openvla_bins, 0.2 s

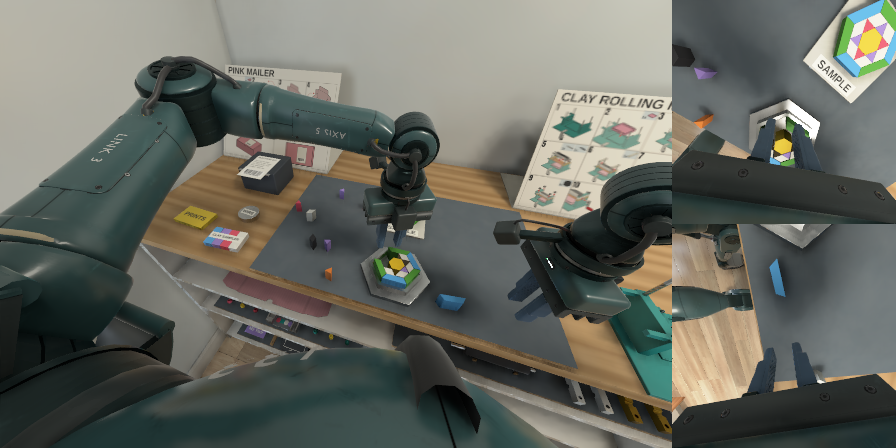R 296 128 356, 0 71 70, 19 -69 70, 24. L 108 33 455, 2 70 72, 99 -9 6, 25. Base. Camera 418, 0 -71 -70

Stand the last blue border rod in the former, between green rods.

94 122 138 128 128 128 55 100 112 144 126 144 143 57 128 128 128
